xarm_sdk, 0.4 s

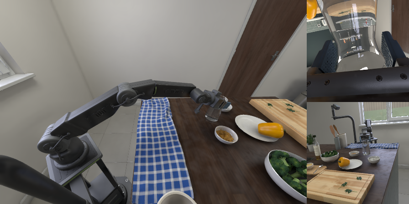R 671 -392 162, 83 -41 -38, 44 90 0, 76. Camera 84 -440 492, 59 55 -59, 69 -73 0
arm.set_servo_cartesian([671.2, -392.1, 161.7, 179.9, 68.0, 153.6])
arm.set_gripper_position(690)

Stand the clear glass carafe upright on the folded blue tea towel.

arm.set_servo_cartesian([608.0, -364.6, 179.1, 179.8, 68.0, 153.0])
arm.set_gripper_position(494)
